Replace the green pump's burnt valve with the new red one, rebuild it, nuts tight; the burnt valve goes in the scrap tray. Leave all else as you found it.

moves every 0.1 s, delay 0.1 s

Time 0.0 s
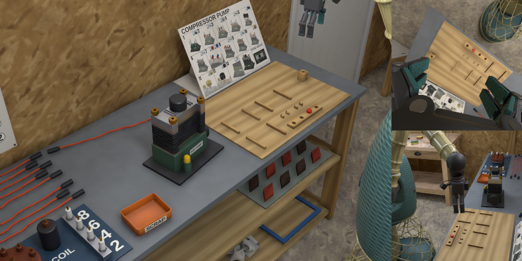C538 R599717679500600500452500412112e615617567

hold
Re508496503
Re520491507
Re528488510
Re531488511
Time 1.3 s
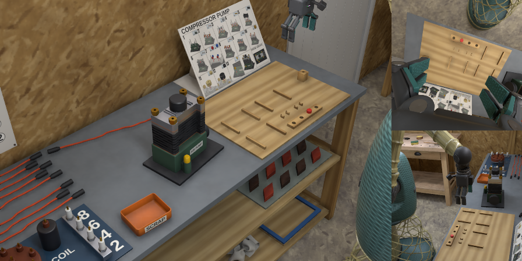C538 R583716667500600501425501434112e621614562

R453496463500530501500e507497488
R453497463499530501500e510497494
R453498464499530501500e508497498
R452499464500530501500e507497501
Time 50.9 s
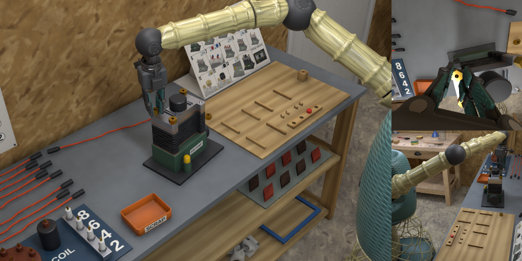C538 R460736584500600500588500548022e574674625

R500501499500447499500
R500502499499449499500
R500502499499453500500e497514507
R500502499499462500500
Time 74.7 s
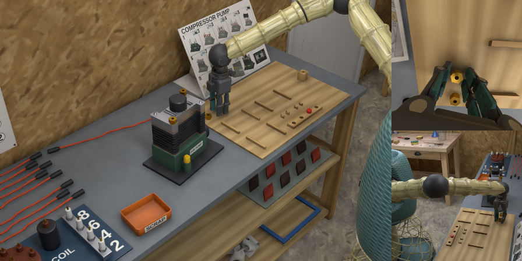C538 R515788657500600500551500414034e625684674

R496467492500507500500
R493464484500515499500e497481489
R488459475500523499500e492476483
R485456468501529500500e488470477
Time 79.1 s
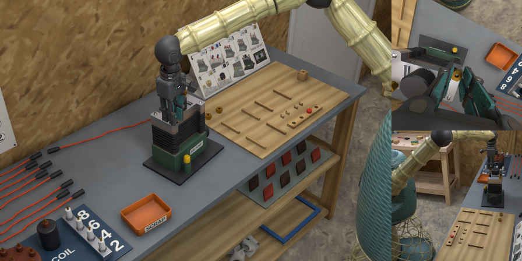C538 R475736572500600501446500416022e586649611

R501501499499444500500
R501501499499444500500e495522523
R501501499499444499500
R500501499499445499500e494522518
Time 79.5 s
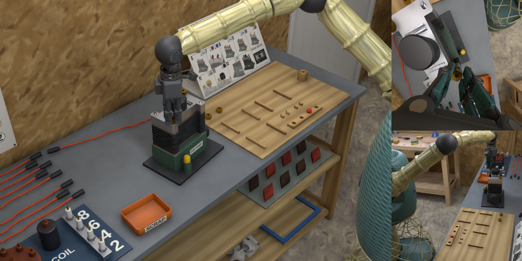C538 R475736572500600500528501404022e584658621

R500501499499446499500e495522518
R501501499499446500500
R501501499499446500500e495521515
R500501499499446499500
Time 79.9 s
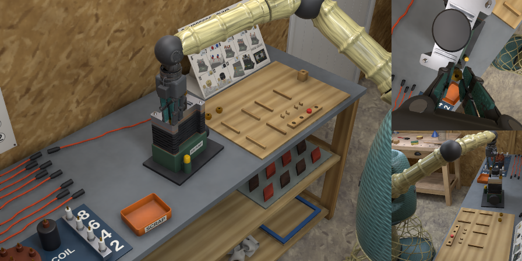C538 R475736572499600500589501455022e582666628

R500502499499446499500e494521512
R500502499500446500500
R500502499500447500500e495519510
R501502499500448499500
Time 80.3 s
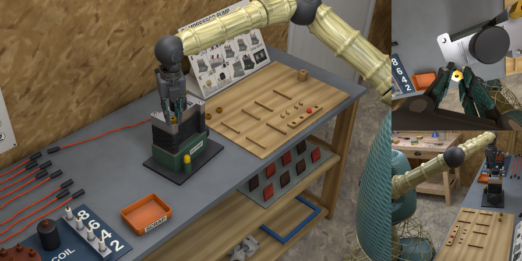C538 R475736572499600500594500534022e580674633

R500502499499448499500e496518508
R500502499499448499500
R500502499500449499500e496518507
R500502499500452499500
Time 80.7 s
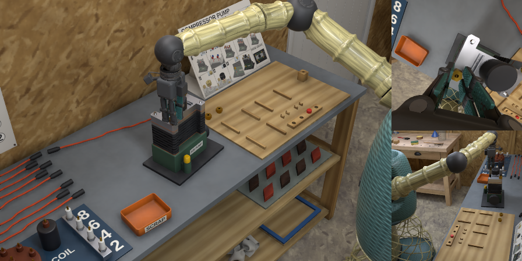C538 R475736572499600500542500591022e578680636

R500502499499457499500
R500502499499467500500e497511504
R500502499500477500512
R500502499500488500500
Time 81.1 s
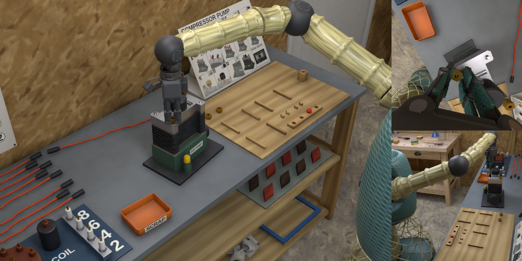C538 R475736572500600500486500599022e577686638

hold
hold
hold
hold
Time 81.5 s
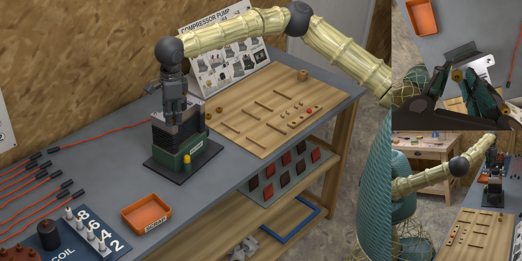C538 R475736572500600500480500598034e576687638

R500500500500515500500e501498500
R501500500500531500500
R501499500500542500500e503490497
R500498499500548500500
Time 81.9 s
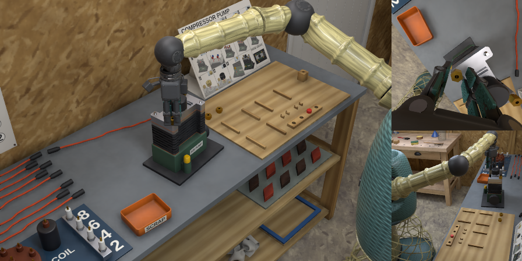C538 R475736572500600500511500599034e577685637

R500500500500550500500e503487495
R500500500500551501500
R500500500500552501500e504486494
R500499499500552500500
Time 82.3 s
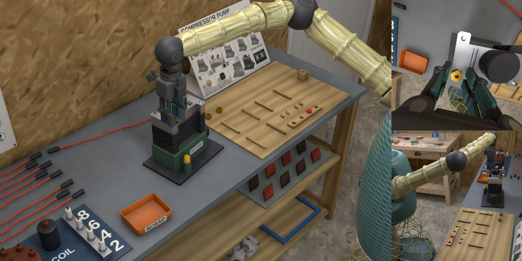C538 R475736572500600500577500564034e578679635

R500499499500553500500e504484492
R500499500500553500500
R501500501500553500500e505483491
R500499500500554500500
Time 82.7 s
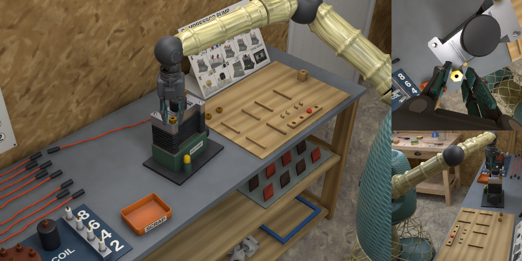C538 R475736572500600500599500488034e580672632

R500499499500554500500e504483488
R500499499500553501500
R500500500500553501500e505482487
R500499500500553500500
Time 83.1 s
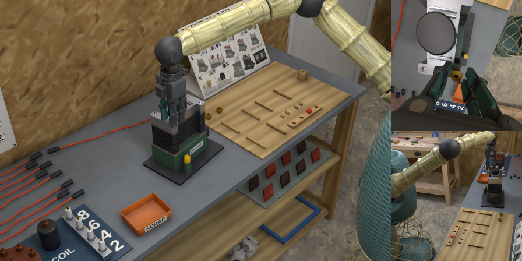C538 R475736572500600500559500419034e582664626

R500499500500553500500e504482483
R500499500500555500500
R501500500500556500500e504481480
R500499499500556500500
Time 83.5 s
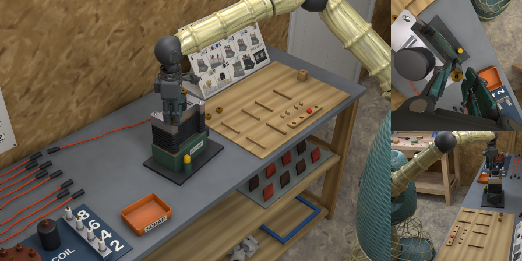C538 R475736572500600500480500402034e584656619

R500499499500556500500e504481476
R500499500500556500500
R500499500500555500500e504482472
R500499500500555500500
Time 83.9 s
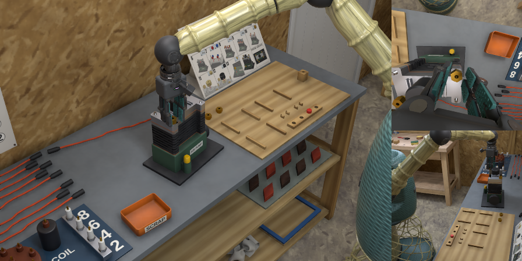C538 R475736572500600500413500451034e586647608

R500500499500555500500e503484469
R501499499501551500500
R501499500501544500500e502489474
R500500500500533500500
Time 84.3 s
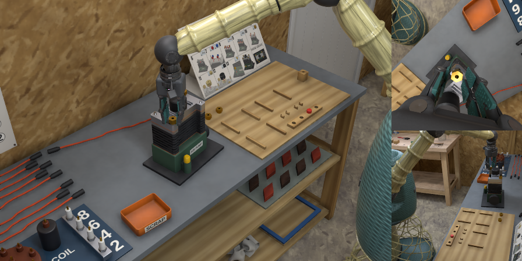C538 R475736572500600500404500528034e587640594

R500500501500523500466
R500500500500512500500
hold
hold
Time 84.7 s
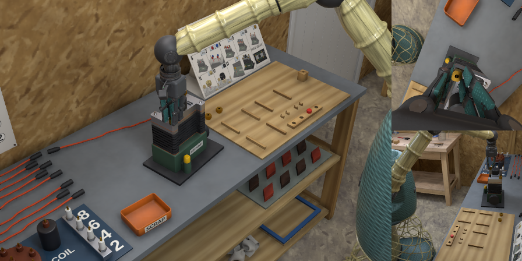C538 R475737572500600500416500555022e588638588

R501499499500496500500
R501499499500483500500
R501500499500468500500e500507522
R501500499500455500500
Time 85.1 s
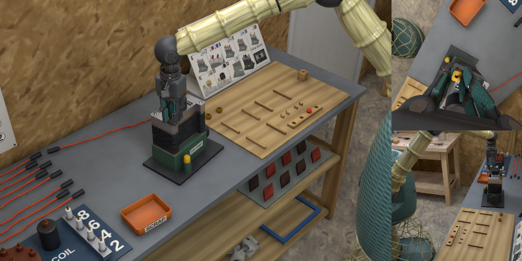C538 R475737572500600500408500540022e588638590

R501500500500447500500e498514534
R501500499499444500500
R501500500499443499500e496519535
R500500499499442499500
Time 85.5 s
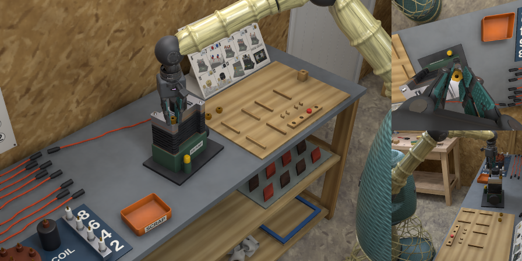C538 R475736572499600501407500463022e587644602

R500500500499442499500e495521530
R500500500499443499500e495522529
R500500500499443500500
R501501500499443500500e495522524
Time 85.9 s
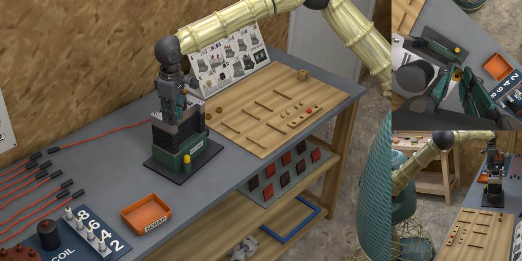C538 R475736572500600500468500405022e585652615

R500501500500444500500e495524523
R500501500500445500500
R500501500500445499500e495521518
R500501500500446499500
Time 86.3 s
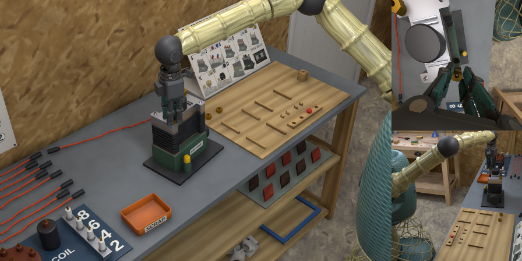C538 R475736572499600500550501413022e583661624

R500501500499446499500e495520514
R500501500499446500500e495522515
R500501500499446500500
R500501500499446499500e495519511
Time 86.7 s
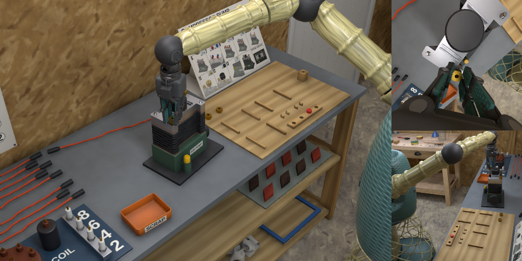C538 R475736572499600500597501477022e581669630

R500501500500447499500e495520511
R500501500500448500500
R500501500500448500500e496518508
R500501500500448499500
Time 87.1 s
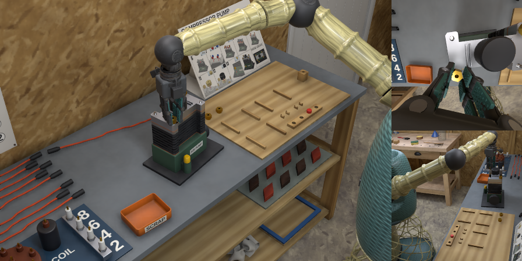C538 R475736572499600500584500555022e579676634

R500501500500449499500e496516506
R500501500500450499500
R500501500500453499500e496514505
R500501500500459500500
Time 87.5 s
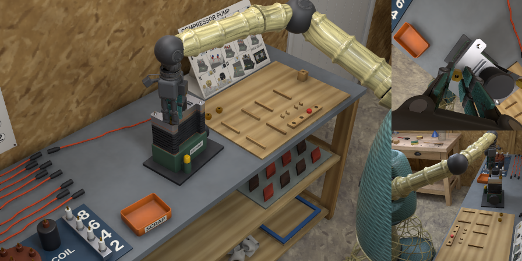C538 R475736572500600500522500598022e577683637

R500501500500468500500
R500502500500478500512e498508502
hold
R500501500500498500500
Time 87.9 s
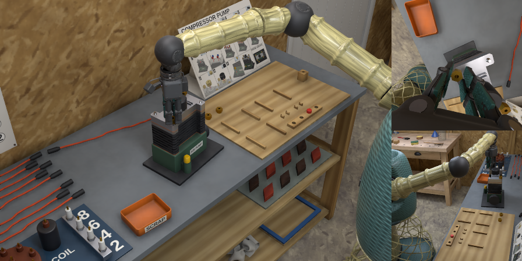C538 R475736572499600500480500598033e576687638

hold
hold
hold
R500500500500514500500
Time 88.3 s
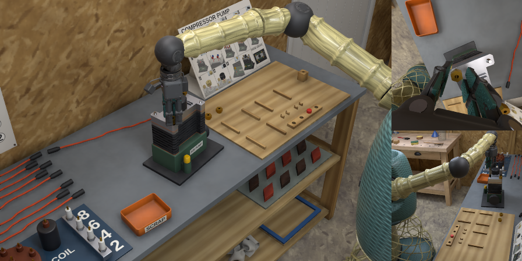C538 R475736573499600500479500598034e576687638

R500500500500530500500e502493498
R500499499500541500500
R500499499500548500500e503488496
R500499500500551500500
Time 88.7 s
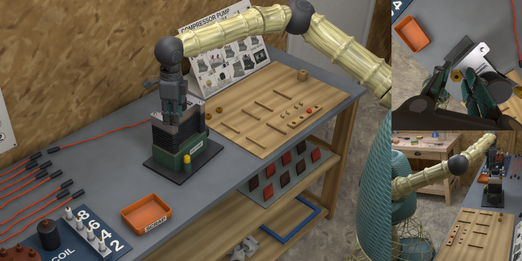C538 R475736573500600500527500596034e577684637

R500500500500552500500e504487495
R500499500500552501500
R501500500500551501500e505484494
R501499499500551500500e504485493
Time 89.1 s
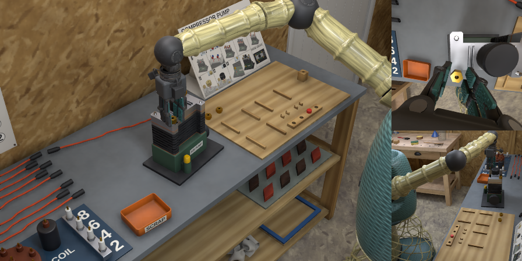C538 R475736572500600500588500548034e579678635

R500500499500552500500
R500499500500553500500e504484491
R500499500500553500500
R500500500500554500500e504483489
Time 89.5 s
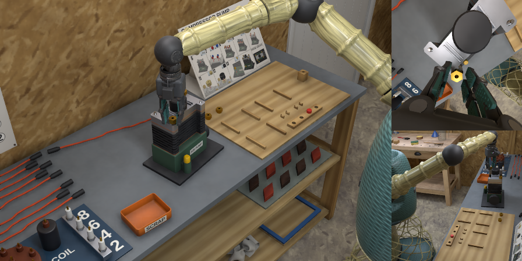C538 R475736572500600500596500471034e581671631

R500500499500554501500
R500499500500554500500e505481487
R501498500500554500500
R500500500500554500500e505482484
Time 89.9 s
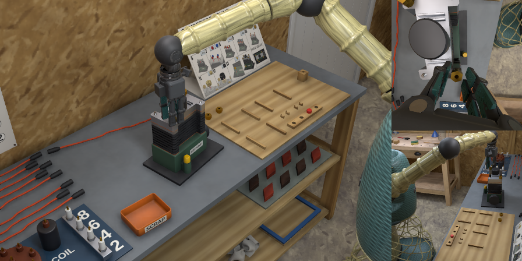C538 R475736572500600500543500410034e583663626

R500499499501554500500
R500499500500554500500e504482481
R500499499500554500500
R500500500500554500500e504482478
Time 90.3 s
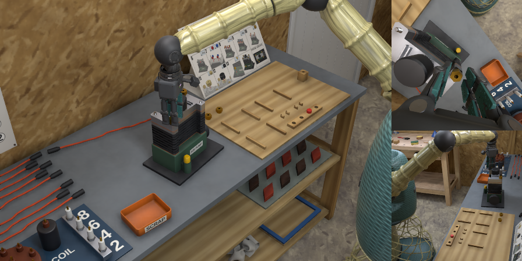C538 R475736572500600500463500407034e585654617

R500499500500554500500
R501499500500554500500e504482475
R500499499501554500500
R500500500501551500500e503485472
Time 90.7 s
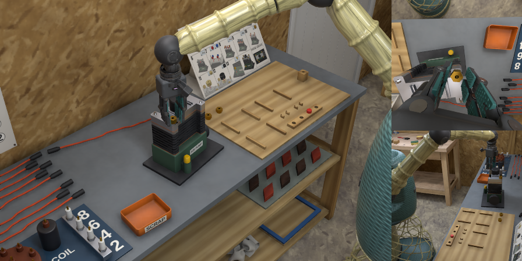C538 R475736572500600499406500465034e586646607

R500499499500546501500
R501499500500537501500
R501499500500528500466e501494484
R500500500500517500500
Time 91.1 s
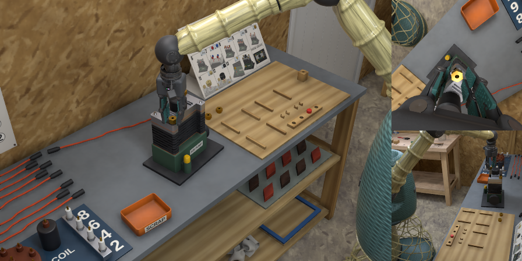C538 R476736572500600500404500528034e588640595

hold
R501500499500501500500
hold
R501500499500490500500
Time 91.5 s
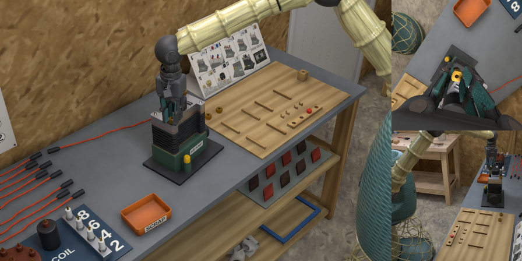C538 R475736572500600500408500538022e588640593

R501500499500476500500
R500500499500462500500e497510524
R500501499500452499500
R500501500500446499500e496518533
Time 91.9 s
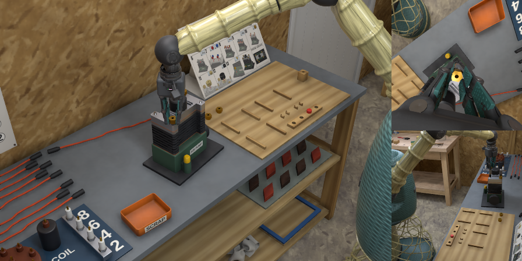C538 R475736572500600500400500497022e587642598

R500501500499444500500
R500501500499445499500e496520531
R500501499500445499500
R500501499500444500500e496521526
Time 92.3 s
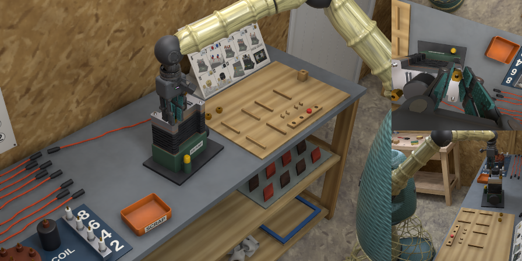C538 R475736572500600500434500425022e586649611

R500501500499444500500
R500501500499444499500e495522523
R500501500499444499500
R500501500499445500500e495522520
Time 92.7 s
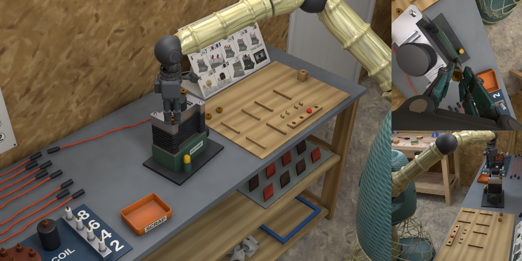C538 R475736572500600500511500401022e584657620

R500501500499445500500
R500501500499444500500e495522517
R500502500500444500500e494522516
R500502500500445500500
